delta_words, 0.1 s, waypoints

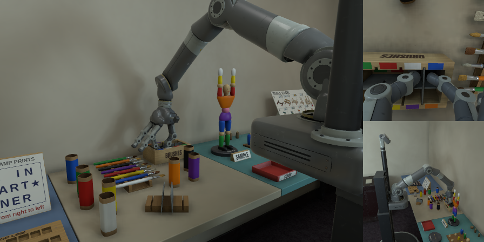R -86 335 1092, -8 100 -3, -82 -8 -57, 12, tips 0 -18 176, 30 116 164, 0 16 178, -30 118 163. Base. Camera 403, 0 20 98, 100 0 0

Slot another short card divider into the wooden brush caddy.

R up 13 near 1 open 1t500500500i500507494m500500500r500506494 B500500500
